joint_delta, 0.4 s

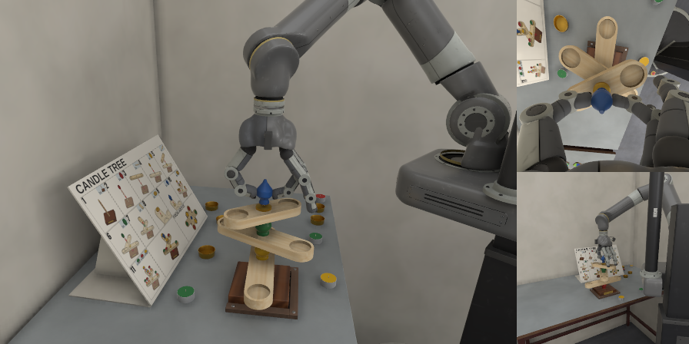R joints -10 36 64 110 -57 69 -153, 310 431 236, 0 0 -100, -71 -71 0, 27, tips 0 -28 157, 30 94 176, 0 22 160, -30 94 176. Torso joints 783. Base. Camera -168 933 544, 66 -66 -34, -70 -71 3

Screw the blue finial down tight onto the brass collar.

R494494489500509494555485t500509496i500501500m500486493r500500500 B500500500
